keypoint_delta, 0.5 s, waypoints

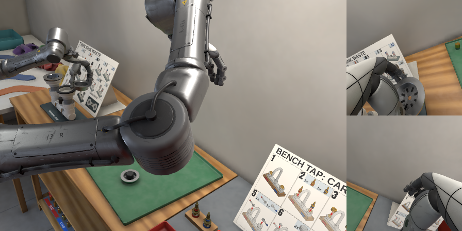R 79 353 770, 0 100 0, 89 0 47, 104, tips 9 -10 133, 25 112 135, 7 113 135, -11 113 131. L -381 613 1272, -5 99 -10, -46 -11 -88, 83, tips 11 -2 134, 26 -100 136, 7 -101 135, -11 -46 61. Base. Camera 843, 3 51 86, 100 -5 0

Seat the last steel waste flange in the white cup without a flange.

R501500500500501499500501499 L423506542513496496482502476t500491501i500503500m500504500r500501501 B500500500
